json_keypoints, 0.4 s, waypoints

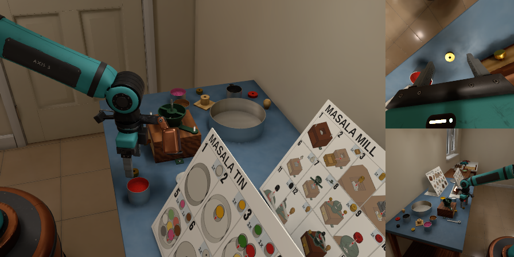R 551 -250 48, 0 0 -100, 50 87 0, 79. Camera 364 -1056 747, 34 74 -58, 91 -41 1
{"arm": {"points": [551.6, -250.2, 168.3, 526.5, -293.3, 48.4, 576.0, -207.3, 48.3]}}

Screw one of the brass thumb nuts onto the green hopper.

{"arm": {"points": [551.8, -249.7, 137.1, 535.1, -277.9, 17.2, 567.6, -221.3, 17.1]}}
